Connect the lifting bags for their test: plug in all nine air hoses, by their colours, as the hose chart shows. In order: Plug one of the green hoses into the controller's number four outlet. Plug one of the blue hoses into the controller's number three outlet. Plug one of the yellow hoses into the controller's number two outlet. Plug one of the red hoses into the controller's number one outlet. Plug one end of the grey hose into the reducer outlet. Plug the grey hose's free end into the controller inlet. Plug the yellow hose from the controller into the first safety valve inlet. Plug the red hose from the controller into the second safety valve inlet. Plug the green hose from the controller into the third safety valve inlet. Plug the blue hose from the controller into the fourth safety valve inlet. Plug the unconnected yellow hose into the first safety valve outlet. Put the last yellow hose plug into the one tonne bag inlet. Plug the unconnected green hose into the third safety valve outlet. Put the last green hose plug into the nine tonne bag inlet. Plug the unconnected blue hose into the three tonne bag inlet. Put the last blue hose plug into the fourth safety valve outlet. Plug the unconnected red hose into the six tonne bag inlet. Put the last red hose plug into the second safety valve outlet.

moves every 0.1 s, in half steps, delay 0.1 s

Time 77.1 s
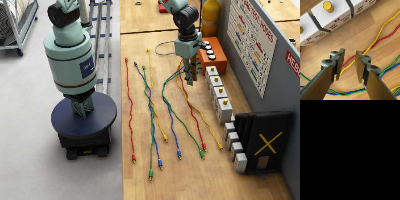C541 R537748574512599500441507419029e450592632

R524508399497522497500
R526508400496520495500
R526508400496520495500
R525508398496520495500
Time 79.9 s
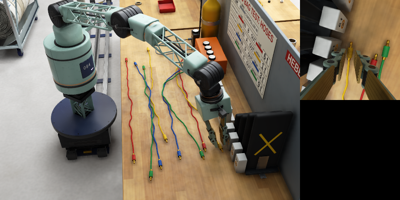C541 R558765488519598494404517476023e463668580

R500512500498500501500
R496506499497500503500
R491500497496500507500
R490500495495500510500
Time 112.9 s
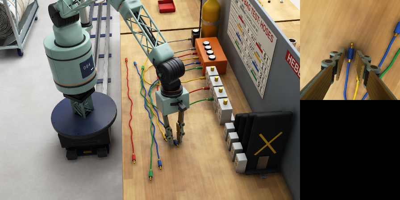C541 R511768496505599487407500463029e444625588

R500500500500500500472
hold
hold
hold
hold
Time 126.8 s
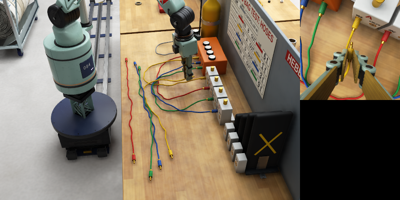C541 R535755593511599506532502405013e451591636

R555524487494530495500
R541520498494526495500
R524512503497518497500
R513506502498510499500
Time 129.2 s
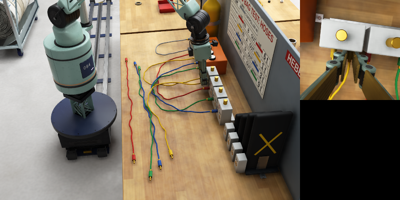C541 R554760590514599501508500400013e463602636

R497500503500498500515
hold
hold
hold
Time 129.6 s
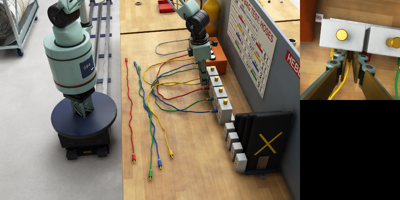C541 R553760590514599501508500400017e463601636

hold
hold
R496488499
R487470498
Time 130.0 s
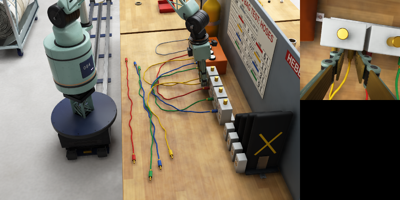C541 R553760590514599501509500400029e463601636

R477454486500508500500
R467448466500518500500
R460456443501526502500
R457474421501530502500
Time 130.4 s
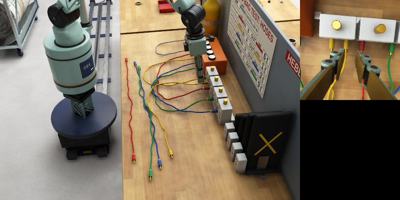C541 R547750585514599499499499400029e457595636

R462494409501532502500
R465504406501532502500
R468506407500530500500
R468506407498532501500
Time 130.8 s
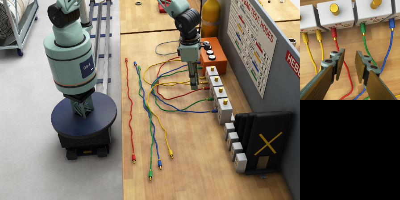C541 R539749566513599498476501403029e451596628

R465506406498532501500
R465510406496532501500
R465508406496530501500
R468506407496530499500
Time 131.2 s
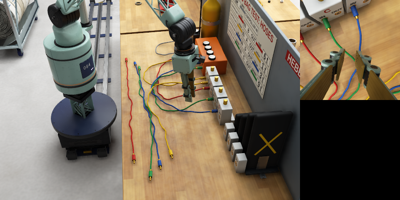C541 R531750546512599495453501412029e448600617

R466508408496532501500
R466504408498532501500
R467506406498532501500
R467508406496532499500
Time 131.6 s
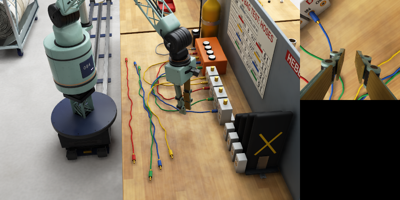C541 R523751525510599493434501425029e445606607

R468508407496530499500
R466506408496530501500
R468506407496530501500
R468506407496532499500
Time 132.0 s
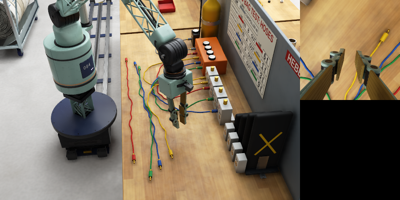C541 R515753503507599490416501445029e442617593

R468508409496532499500
R469508418496532501500
R475506430496530501500
R482504447496530499500
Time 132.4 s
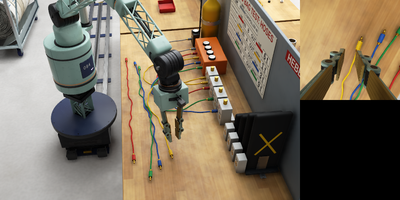C541 R508754486504599489407500464029e440625586

R490504466496526499500
R494500481496518501500
R497500490496510501500
hold
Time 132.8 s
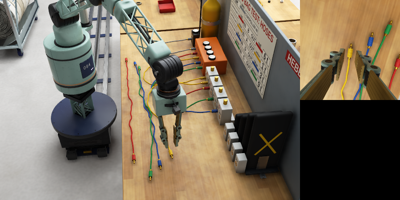C541 R506754480502599487402500481029e440630581

hold
hold
R499518504
R497538509
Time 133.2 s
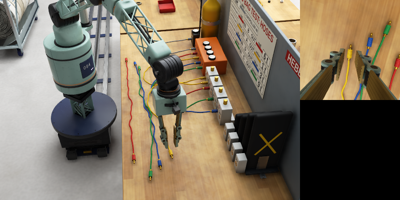C541 R506754479502599486402500481029e440630582

R499548509
R498542507
R499534504
R501530502
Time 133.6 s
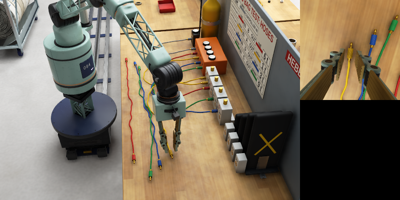C541 R506764481502599486402500481029e441632581

R502520499
R500512500
hold
hold
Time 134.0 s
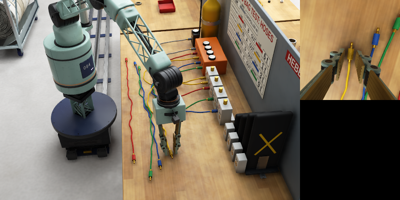C541 R506768481502599486402500481029e442634580

hold
R500500500500498500472
hold
hold
hold
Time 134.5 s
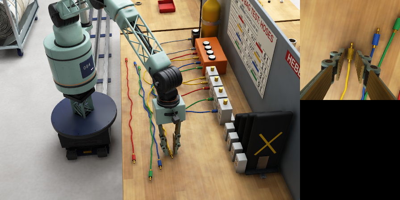C541 R506768481502599486402500480024e442634580

hold
hold
hold
hold
R500480500500498500500
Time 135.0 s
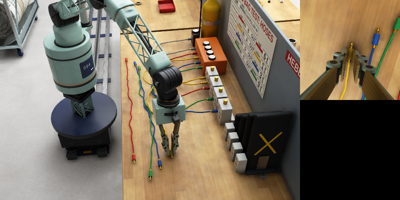C541 R506768481502599486402500480014e442634580

R502458499500492500500
R507446504500482500500
R517452507499474502500
R529462514499468502500
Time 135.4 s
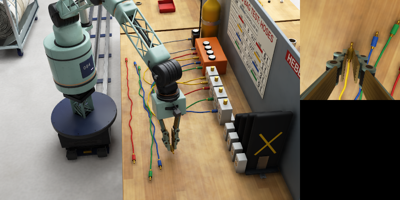C541 R507759482504599486404499471014e440630582

R539470519499464502500
R544480522499462502500
R546488521498462501500
R546496521498462501500
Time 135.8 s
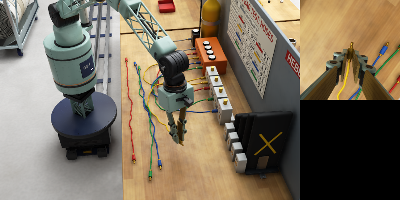C541 R515753486505599486416497446014e443628585

R549498523498462501500
R549500525498462501500
R547502523498462501500
R549504523498462499500
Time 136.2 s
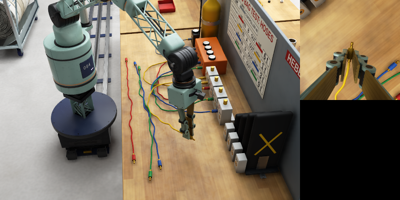C541 R526753491508599486436495424014e448629588

R549506523498462499500
R548506521498462501500
R550508520498462501500
R551508518498462501500
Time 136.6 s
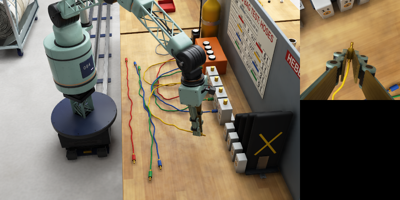C541 R537754496511599488461493408014e453632590

R551510516498462501500
R550516512498462501500
R549518510498462499500
R542518508498466499500
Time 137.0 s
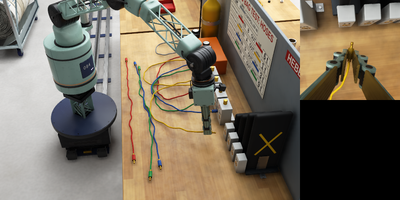C541 R548757499513599490489491401014e459640590

R535516504498474499500
R523510501498482499500
R513506500499490498500
R504500501499496498500
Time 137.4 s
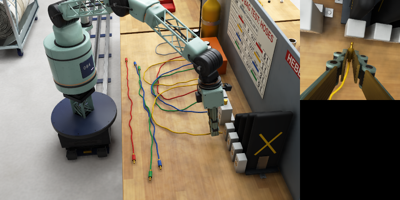C541 R554760500514599491507490401014e463647590

R500500500
hold
hold
R507500502
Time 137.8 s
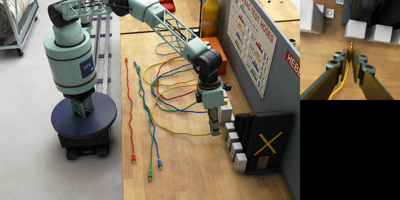C541 R555760500515598491508490401014e463647590

R514500504
R520500502
R521500502
R521502502
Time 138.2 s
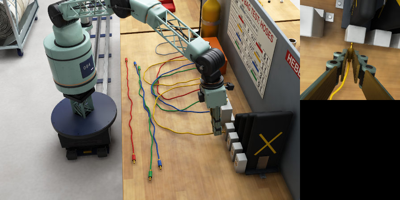C541 R558760500514599491508490401014e464649590

R524502503
R526502504
R526502503
R524502503
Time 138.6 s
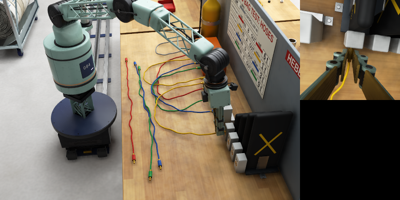C541 R560760500513599491508490401014e467654589

R515502502
R507502502
R498500501
R496500501
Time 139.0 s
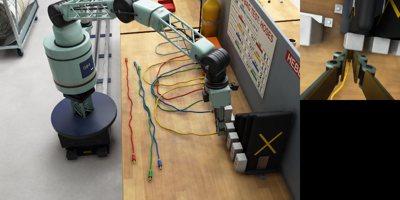C541 R561760500514599491508489401014e467655590

R497500503
hold
hold
R499500504502498499514
hold
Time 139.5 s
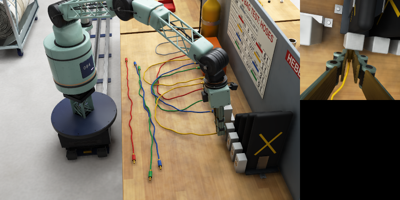C541 R561760500515598490508489401014e466652590

hold
hold
R494490500
R486472502
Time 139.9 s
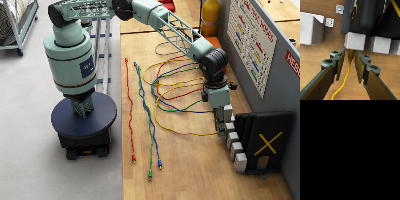C541 R561760501515598491509489401028e466652590

R474454512501494502500
R459446531499484504500
R447456554499476504500
R441468574501474504500
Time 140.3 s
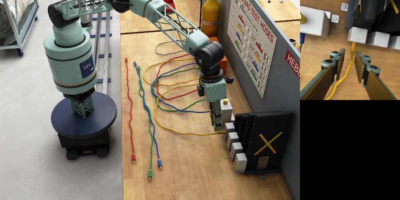C541 R555752504515599491514489402028e462640593

R439486588502474506500
R439498594502474508500
R441502593503474510500
R441504593505472509500
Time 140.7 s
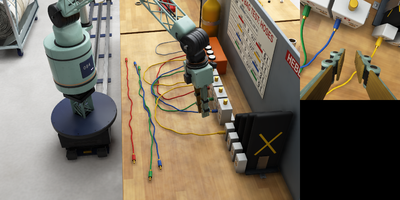C541 R542748522515599492534488407028e453616604

R441504593505472509500
R440504591504474507500
R443506593505474509500
R443506593505474509500
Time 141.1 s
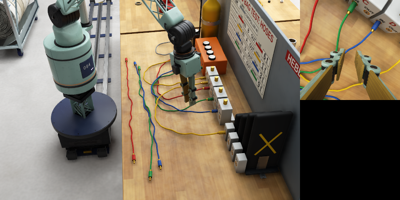C541 R529749542513599494552489416028e447601614

R443504593505474509500
R441504593505474509500
R443504593504474507500
R443506593504472507500
